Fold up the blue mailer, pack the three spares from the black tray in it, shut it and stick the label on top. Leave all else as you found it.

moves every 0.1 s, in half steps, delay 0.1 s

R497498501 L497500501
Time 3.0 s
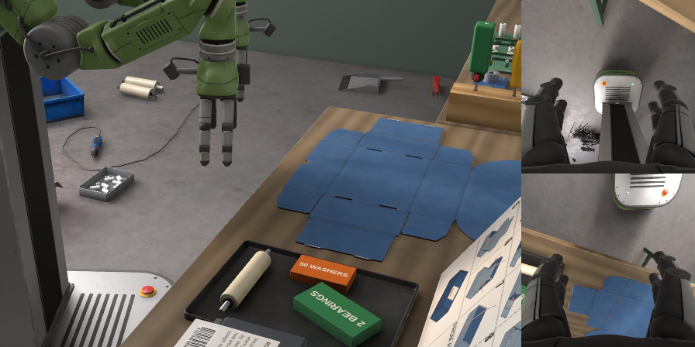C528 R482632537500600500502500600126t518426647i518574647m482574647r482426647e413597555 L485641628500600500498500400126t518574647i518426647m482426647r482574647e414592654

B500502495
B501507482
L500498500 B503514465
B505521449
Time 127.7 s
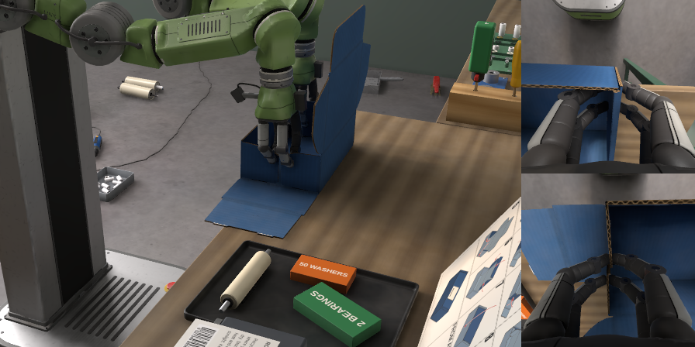C528 R510650554508600497537500593000t518498642i518511643m482506643r482492643e429595568 L520654610500600499537501593006t519518644i518496644m482496644r482517644e455598651

Lt500491496i500519489m500519489r500482493
Rt500507497i500489496m500490496r500510496 Lt500490496i500520488r500481492
Rt500502499i500496499m500497499r500503499 L501498503495500502500i500521488m500520488r500479492
Rt500499500i500501500m500501500r500499500 L501500503490500503500t500490496i500521487r500479491
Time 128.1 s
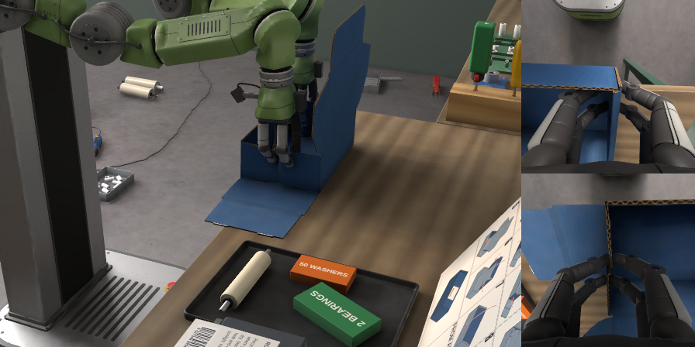C528 R510650554508600497537500593000t518498643i518511643m482506643r482492644e429595568 L520654610500600499537501593005t519518644i518497644m482496644r482517644e455598651

Rt500499500m500501500r500499500 L501500504488502504500t500491496i500519488r500481492
R496506501t500498500i500501500m500502500r500498500 L501500504485502506500t500492497i500518489m500518489r500483493
R498498499t500498500i500502500m500502500r500498500 L501500504485502506500m500517490r500484494
R498494499500500500500t500491501i500507501m500507501r500493501 L499500504485500506500t500493498i500517490
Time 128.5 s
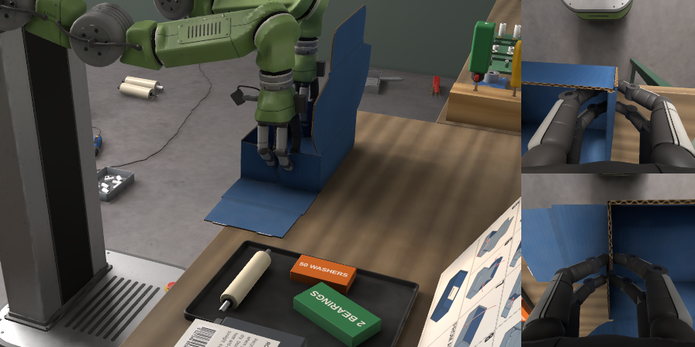C528 R510652554508600497537500593002t518495643i518513643m482508644r482490644e429595568 L521655610496599490537511592004t519517644i518497644m482496644r482516644e455598653

R500486500504502508500t500483502i500515502m500514502r500486502 L499500504485500506500t500494498r500485495
R502472501507502515500t500478503i500520503m500520502r500481502 L499500504487502506500m500517490r500486495
R513440505506502513500t500477502i500522502m500522502r500478502 L499502504492502504500
R522418516t500479501i500522501m500522501r500478501 L499502502
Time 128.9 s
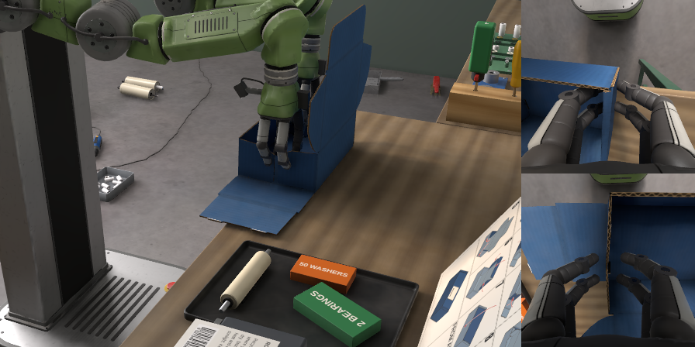C528 R510648554501600500538499592037t518476646i518529646m482524646r482475646e432592567 L521655611493598481538520590004t519517644i518497644m482496644r482516643e455598655

R538432545t500484501m500517501r500484501
R552468571r500491500
R562488584t500495500i500502500r500496500
R561494586t500498500i500498500
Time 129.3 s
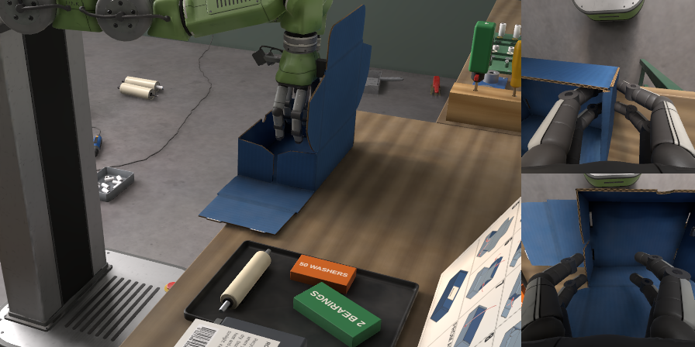C528 R519637565500600500539500592074t518457647i518547646m482543647r482457647e441584569 L521655611493598481538520590004t519517643i518497644m482496644r482516643e455598655

R556496589 Lt500495498i500516490r500487496
R551500591499500497500
R547506592499500496500
R539510589
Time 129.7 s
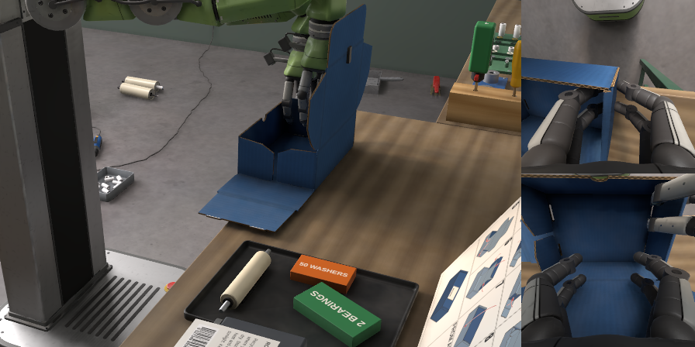C528 R531636583500600500539500592073t518456647i518545646m482544647r482456647e452579576 L521655611493598481538520590004t519517643i518497644m482496644r482516643e455598655

R523508556 Lt500495499
R507504522 Lr500488496
hold
hold
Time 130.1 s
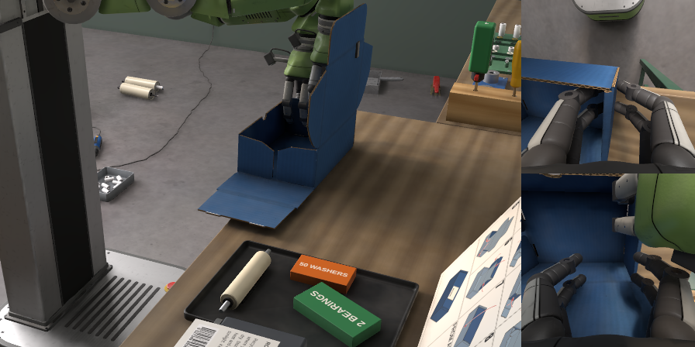C528 R535638593501600500539500592073t518456647i518545646m482544647r482456647e458576582 L521655611493598481538521590004t519518643i518497644m482496644r482516643e455598655

hold
hold
R498498499
R496496499
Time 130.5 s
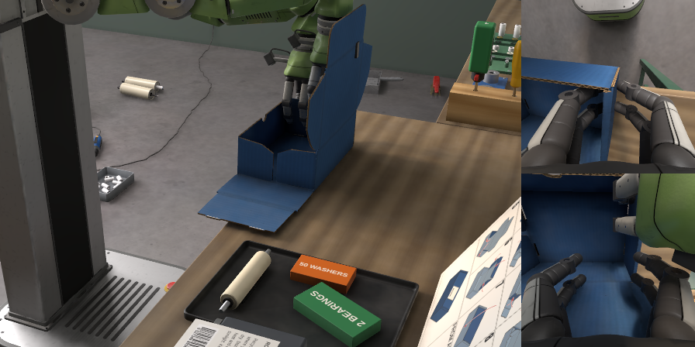C528 R535638593501600500539499592073t518456647i518545646m482544647r482456647e458577581 L521655611493598481538521590004t519518643i518497644m482496644r482516643e455598655

hold
hold
Li500516490m500518489
hold
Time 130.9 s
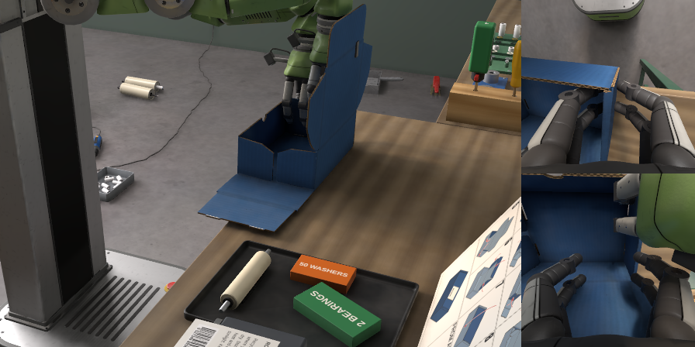C528 R535637593501600500539499592073t518456647i518545646m482544647r482456647e457577581 L521655611493598481538521590004t519518643i518497644m482496644r482516643e455598655

R497504501498502499500
R496512501498504499500
R494522498500504500500
R495528496
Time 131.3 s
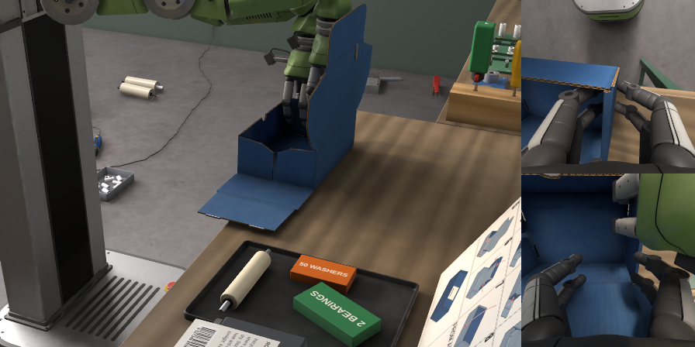C528 R534639593502600499540500592073t518456647i518545646m482544647r482456647e457577582 L521655611493598481538521590004t519518643i518497644m482496644r482516643e455598655

R496530494
R494532492m500501500
R496524494
R497512497
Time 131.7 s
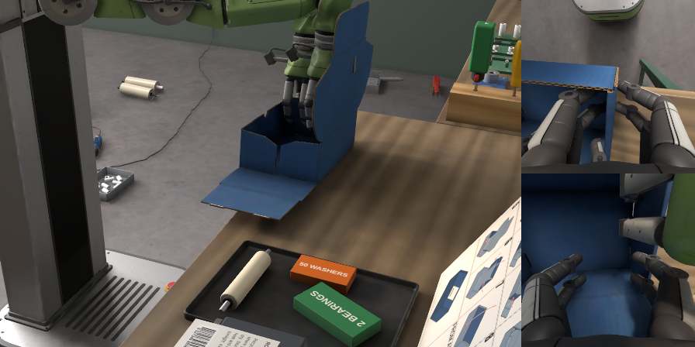C528 R534645592501600500541500591072t518456647i518543646m482543647r482456647e457580581 L521655611493598481538520590004t519518644i518498644m482497644r482517643e455598655

Ri500502501
hold
hold
R496472499i500502500
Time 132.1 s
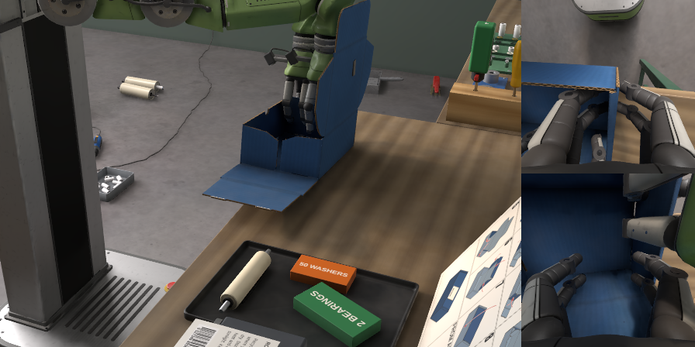C528 R534646591502600500541499591072t518456647i518544647m482544647r482456647e456581581 L521655611493598481537520590004t519518644i518498643m482497644r482517643e455598655

R496446499
R502448507
R505470516i500499500
R506488515
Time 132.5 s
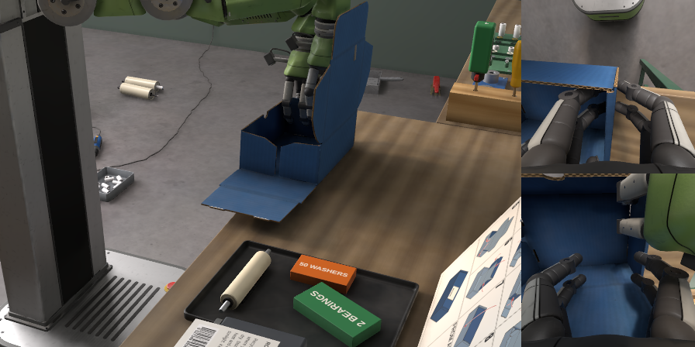C528 R534638592502600500541499591074t518456647i518545647m482544647r482456647e456578581 L521655611493598481538520590004t519518644i518498644m482497644r482517643e455598655

hold
R498498499
hold
R498498499
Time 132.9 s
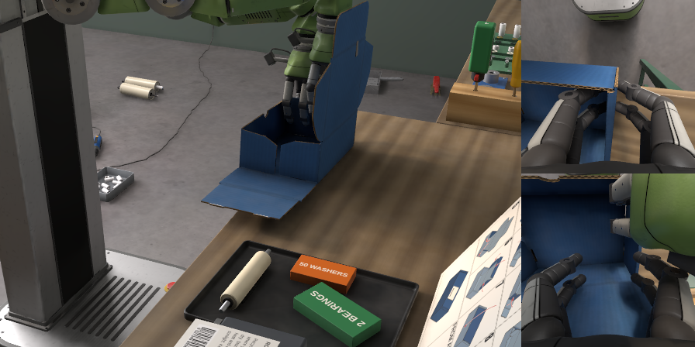C528 R535637594501600499541500591073t518456647i518544647m482544647r482456647e457576582 L521655611493598481538520590004t519518644i518498644m482497644r482517643e455598655

R499506502
R501512504
R499514502
R499514502
